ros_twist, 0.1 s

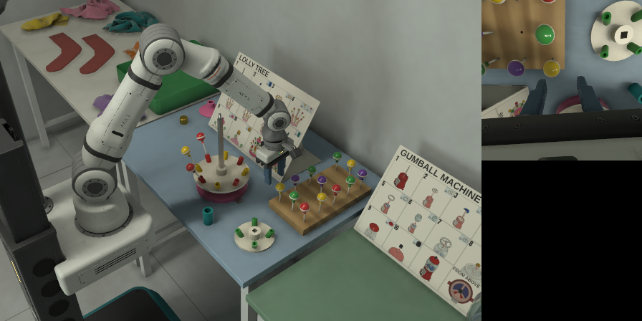R 524 -208 142, 4 0 -100, -100 -7 -4, 43. Base. Camera -301 -1086 1191, 48 60 -64, 78 -62 0

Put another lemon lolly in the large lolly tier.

twist: {linear: {x: 0.036, y: -0.019, z: -0.016}, angular: {x: -0.02, y: 0.01, z: 0.04}}
gripper: {position: 0.043}
cmd_vel: {linear: {x: 0.000, y: 0.000}, angular: {z: 0.00}}
